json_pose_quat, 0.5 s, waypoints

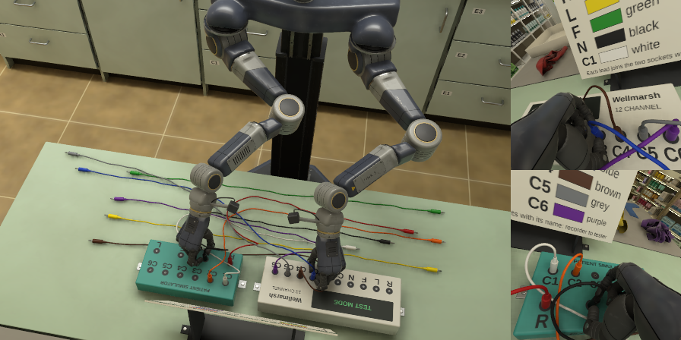R 658 -161 51, 11 21 -97, 91 -41 1, 7, tips 19 31 105, 18 61 107, 7 45 63, -10 43 56, -22 42 51. L 668 145 67, 10 -22 -97, -90 -43 0, 11, tips 18 -29 108, 18 -65 108, 6 -44 72, -10 -40 64, -21 -39 58. Base. Camera 1362 103 1427, -60 -10 -80, -18 98 1
{"right": {"position": [0.658, -0.161, 0.051], "rotation": [0.060, -0.833, -0.540, -0.105], "gripper": 0.007, "thumb": [0.019, 0.031, 0.105], "index": [0.018, 0.061, 0.107], "middle": [0.007, 0.045, 0.063], "ring": [-0.010, 0.043, 0.056], "little": [-0.022, 0.042, 0.051]}, "left": {"position": [0.668, 0.145, 0.067], "rotation": [0.066, 0.839, -0.531, 0.101], "gripper": 0.011, "thumb": [0.018, -0.029, 0.108], "index": [0.018, -0.065, 0.108], "middle": [0.006, -0.044, 0.072], "ring": [-0.010, -0.040, 0.064], "little": [-0.021, -0.039, 0.058]}, "base": [0.000, 0.000, 0.000]}

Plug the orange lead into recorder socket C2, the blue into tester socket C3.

{"right": {"position": [0.602, -0.259, 0.100], "rotation": [0.009, -0.823, -0.565, -0.055], "gripper": 0.009, "thumb": [0.018, 0.029, 0.106], "index": [0.018, 0.064, 0.107], "middle": [0.007, 0.043, 0.074], "ring": [-0.010, 0.041, 0.064], "little": [-0.021, 0.039, 0.057]}, "left": {"position": [0.624, 0.223, 0.111], "rotation": [0.020, 0.830, -0.555, 0.054], "gripper": 0.010, "thumb": [0.017, -0.029, 0.107], "index": [0.017, -0.065, 0.108], "middle": [0.006, -0.044, 0.074], "ring": [-0.010, -0.040, 0.065], "little": [-0.021, -0.039, 0.059]}}
